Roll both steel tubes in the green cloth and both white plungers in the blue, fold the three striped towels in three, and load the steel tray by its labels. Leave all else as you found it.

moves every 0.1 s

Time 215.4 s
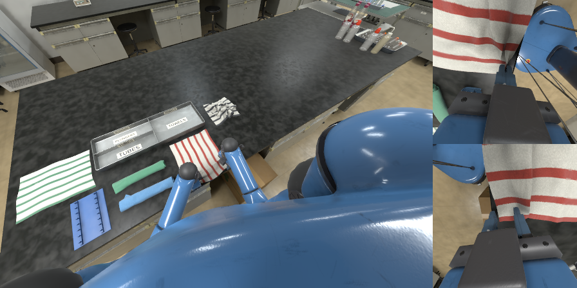C559 R514700335499600501432499574038e547651262 L470698305497600504551505414003e446651228 E479559

R500501500
hold
R500501499500500500495
R501501499
R502500498500500500489
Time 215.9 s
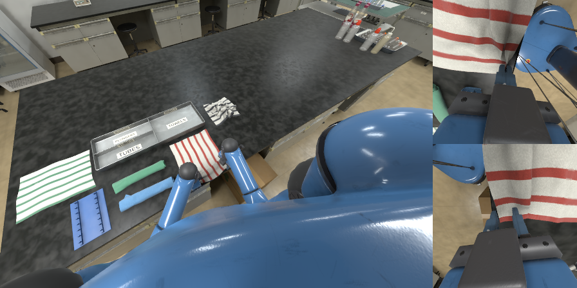C559 R515701335498600501432498574027e547651261 L470698305497600504551505414003e446651228 E479559

R502501498
R502501498500500500495
R502501497
R502501497500500500494
R502502498
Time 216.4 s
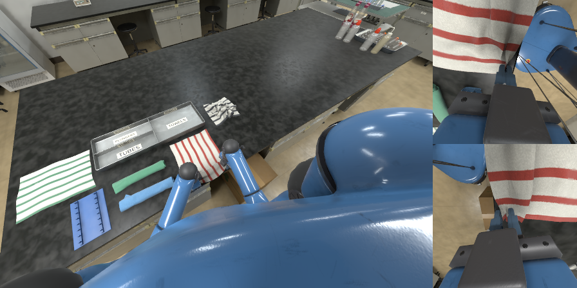C559 R516701333498600502432498574017e548651260 L470698306497600504551505414003e446651228 E479559

R502502498499500500495
R503502497
R503502497500500499495
hold
R502502498499500500495
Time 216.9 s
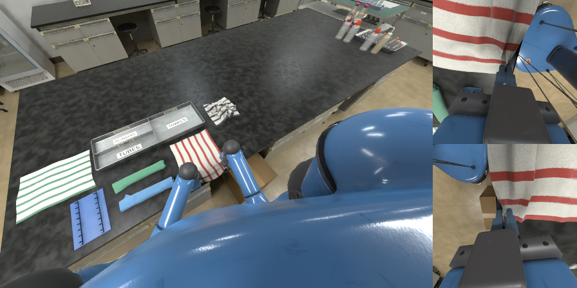C559 R517701333499600502433498574008e548651259 L470698306497600504551505414003e446651228 E479559

R502502497499500500495
R502502497
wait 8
R500501499
hold
hold
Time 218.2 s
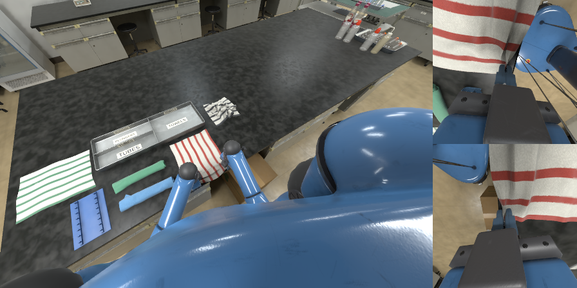C559 R517701332499600501433498574008e549651258 L470698305497600504551505414003e446651228 E479559

R500498500500503500500 L499498500
R500494501501506501500 L499496501
R499491503501508501500 L498494502501501501500
R498489503501509501500 L497493503
R497488504502508501500 L497492503
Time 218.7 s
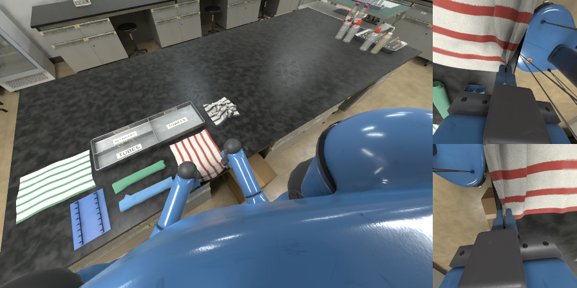C559 R516697333497600504443495582008e549651258 L469695306497600505550506414003e446651229 E479559

R497488505502507501500 L497492504501500500500
R497488505501506501500 L496492505
R497489505501504501500 L496493505
R496490507 L495492506
R495489509 L494492508
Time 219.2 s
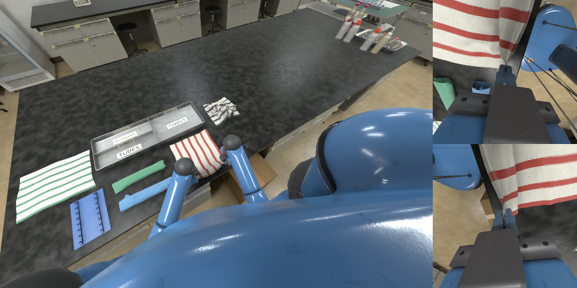C559 R515691336496600506449493586008e547651261 L467691309497600506550507414003e447651231 E479559

R493489512 L493492510
R492490514 L492492512
R491491515 L491492513
R491492515 L491493513
R491495515 L490496512
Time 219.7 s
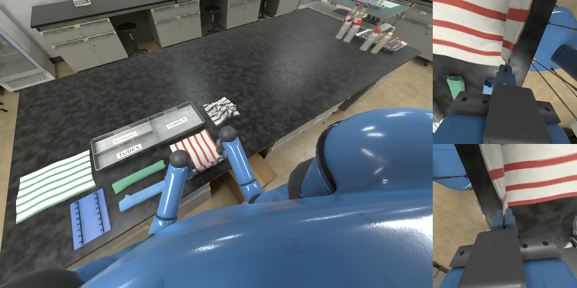C559 R510686344496600506449493586008e543651270 L462687316497600506550507414003e448651237 E479559

R491498514 L491498512
R492500514498501499500 L492500512499500500500
R492502514497501498500 L492502512497500499500
R491504514497500498500 L492504512496500498500
R491506514496500498500 L492504512496500497500
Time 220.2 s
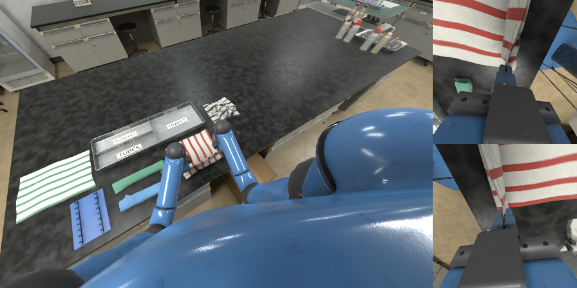C559 R505687352499600501449498586008e539650280 L458688323499600502550502413003e448649244 E479559

R492506514495500497500 L492505511495500497500
R493506512495500497500 L493505510495500497500
R494506511495500497500 L494505509495500497500
R494506510495500497500 L495505508495500497500
R495507509495500497500 L495506508495500497500
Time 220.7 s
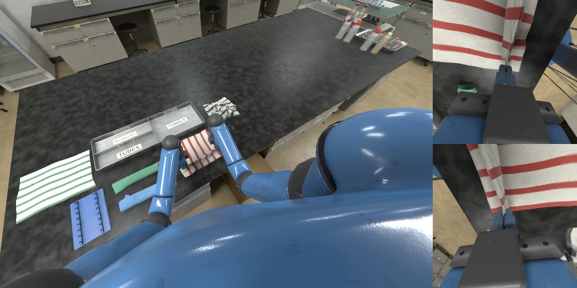C559 R502691358505600491449510586008e533647291 L454691328505600492550490414003e447647253 E479559

R495508509494500496500 L495507508494500497500
R495508509494500496500 L495508508494500497500
R495508509494500497500 L496508508494500496500
R496509507494500497500 L496507506494500496500
R496508506495500497500 L497506505495500497500
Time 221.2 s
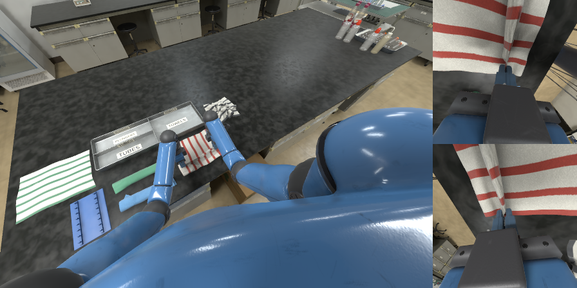C559 R499696362511597479450524584008e528642302 L452695332512597480549477416003e445643263 E479559

R497506504496500497500 L498505504496500498500
R498504503497500498500 L498504502497500498500
L499502501
R500500500
hold
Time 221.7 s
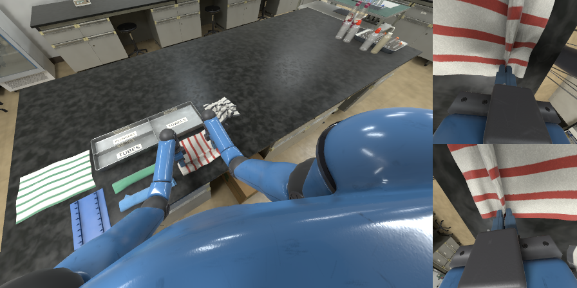C559 R498697364514596476451528583008e526639306 L451697333514596477548473417003e445642267 E479559

hold
R500500500
hold
L499501500
hold
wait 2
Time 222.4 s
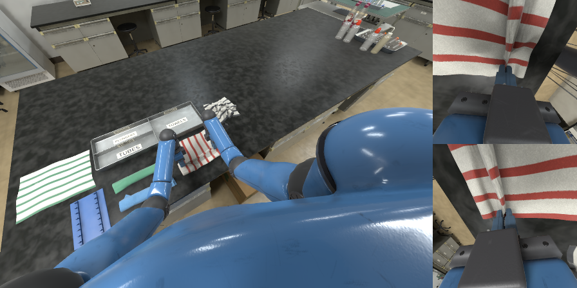C559 R498697364513596476451527583008e526639306 L451697333514596477548473417003e444642267 E479559

R500500501501500500509 L500500500500500501505
R500499502501500500510 L499499501501500501512
R499499502502500501507 L499499502502500501500
R498499502503500502506 L498500502503500502516
R498500502503500502500 L498500502503500502500
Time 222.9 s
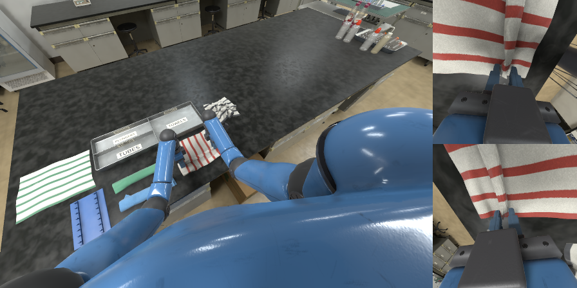C559 R498697365512597480450524584018e526640305 L450697334511597480549477416024e445642266 E479559

R498500504504500502513 L498499503504500502507
R498500504504500502500 L498499505504500502500
R497499504503500502505 L497500505503500502505
R497499505504500502500 L497500505504500502500
R497500505504500502503 L497500505504500502503
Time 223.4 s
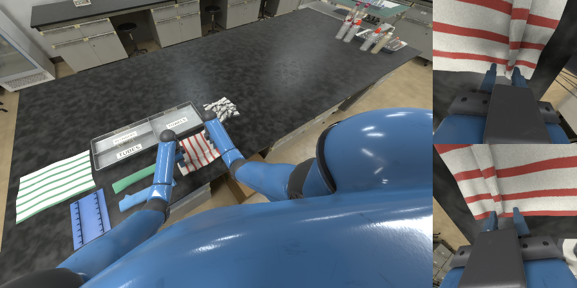C559 R496697367508599487450516585039e527640303 L449697337508599487550485414039e445643264 E479559

R497501505504500503500 L497500506504500502500
R496500506504500503500 L496500507504500503500
R496501507504500502500 L495501508504500503500
R495501508504500502503 L495501509504500502503
R495501508504500503500 L494501510504500502500
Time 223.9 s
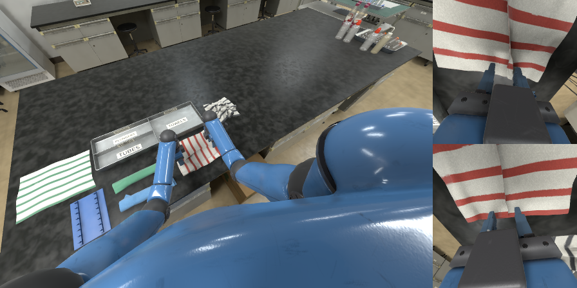C559 R494698371503600494449507586042e527641303 L446698341503600494550493414042e445643264 E479559

R495501509504500503500 L493501510504500502500
R495500509504500502500 L493500511504500502500
R494499510503500502500 L493499512504500502500
R493500511503500502500 L493500512503500502500
R493500512503500502503 L492501512503500502500
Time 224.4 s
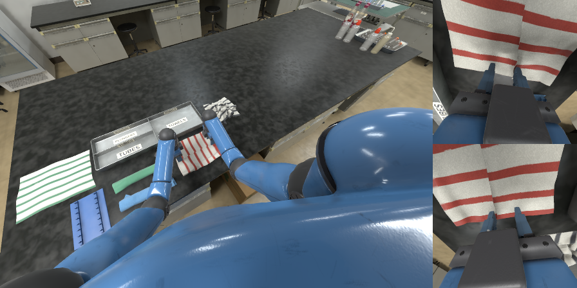C559 R491698377499600500449499586042e526640304 L443698347500600501550501413042e444642267 E479559

R493500512503500501500 L492500514503500502500
R493499512502500501500 L492499514
R491497514 L491497515
R491495515500500500503 L490495516
R490493516 L490493517
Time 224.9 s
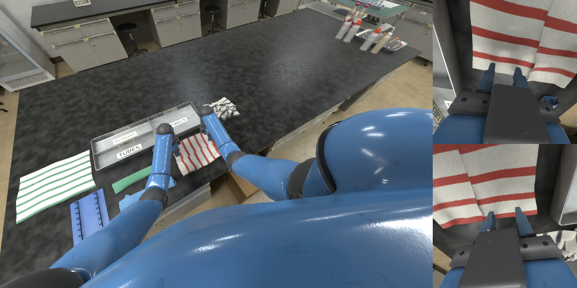C559 R486697384498600502449497586045e523636310 L438697356498600503550503413042e443638273 E479559

R490492517499500499500 L489491517
R491492516 L490492516499499499500
R491493514 L491494514
R493497511499500500500 L492497511499500500500
R494500510 L493500509
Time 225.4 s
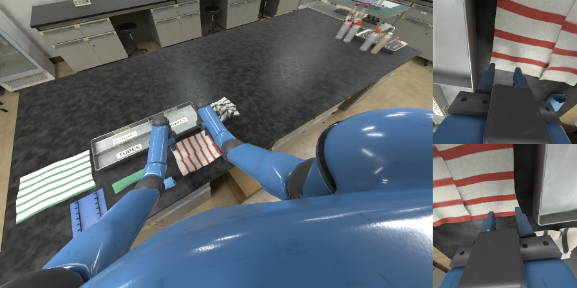C559 R482694392499600500449499586045e518627320 L433694364499600501551501414042e440631283 E479559

R495502509 L494502508
R495502508 L495502507499500499500
R496502506500500499500 L496502506
R498502504499500499500 L497502505
hold
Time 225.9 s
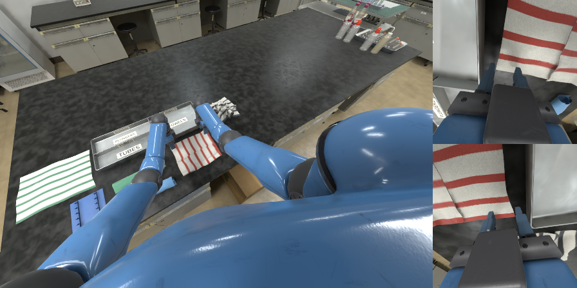C559 R480695396500600499449501586045e515620326 L430695367500600500550500414042e439627288 E479559

R500500500
hold
hold
hold
hold
R501502499 L500502499
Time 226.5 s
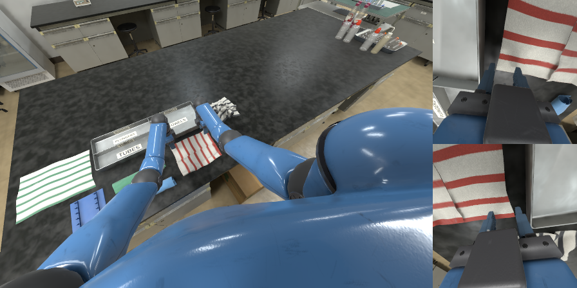C559 R480695396500600499449501586045e515620326 L430695367500600500551500414042e439627288 E479559

R502504499 L501504498
R503506498 L502506497
R503506497 L502507497
R503507497 L502507497
R503507498 L502507497
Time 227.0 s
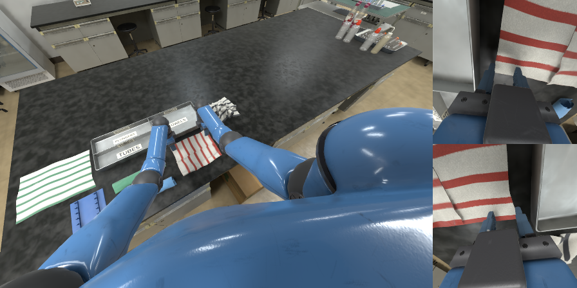C559 R481699394500600499449501586045e516621325 L431699366500600500550500414042e439628287 E479559

R503506498 L502506497
R502504498 L501505497
hold
hold
R500500499500500500497
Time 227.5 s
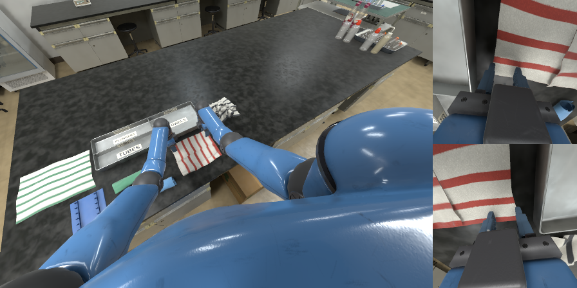C559 R482701394500600499449501586045e516622325 L431701365500600500550500414042e439628286 E479559

R500500499500500500496
R500500500500500500509
hold
hold
hold
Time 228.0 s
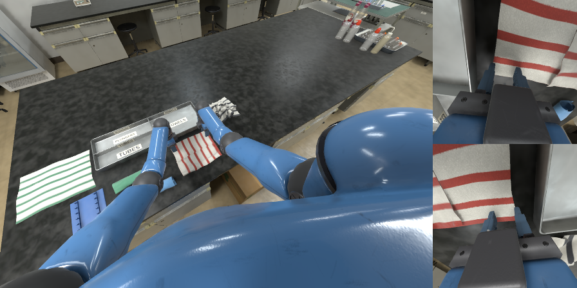C559 R482701394500600499449501586043e516622325 L431701365500600500551500414042e439628286 E479559

hold
R500501499 L501501500
R500502499 L501502500
L500503500
R500502500
R500503500
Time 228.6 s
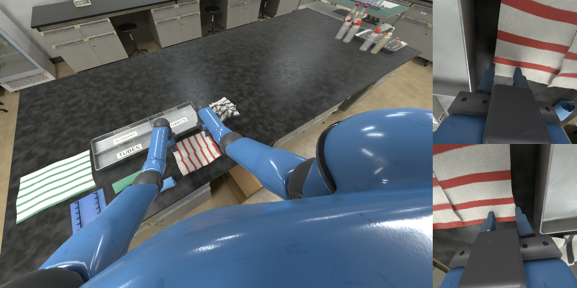C559 R482701394500600500449500586044e516622325 L431701365500600500550500414042e439628287 E479559

hold
hold
R501503499500500500494 L500503499500500500496
R501502498 L501503498
R502503497499500500490 L502503497500500500490
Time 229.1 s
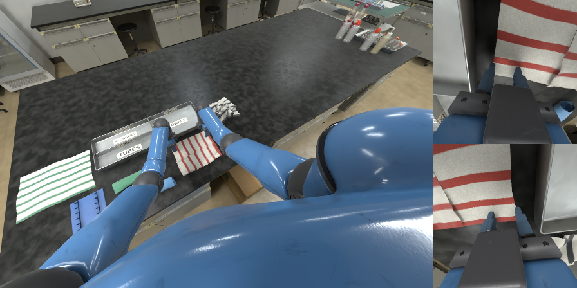C559 R482701394500600500449500586044e516623324 L432701365500600500551500414042e439628286 E479559

R502503497499500500490 L502503496
R502503496500500500490 L502503496500500500490
R502503496 L502503497500500500493
R502503496 L502503497499500500490
R502503497499500500490 L502503496
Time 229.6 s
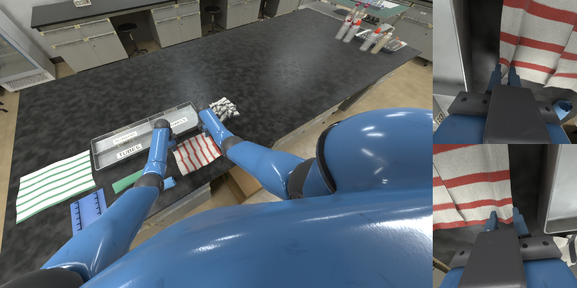C559 R483701392500600500449500586034e517625323 L433701363500600500551500414019e440630285 E479559

R502503497499500500490 L502504496500500500494
R503503496500500500490 L502504496
R503503496 L502503496500500500496
R502503497499500500490 L502503496
R502503497499500500490 L501504497499500500495
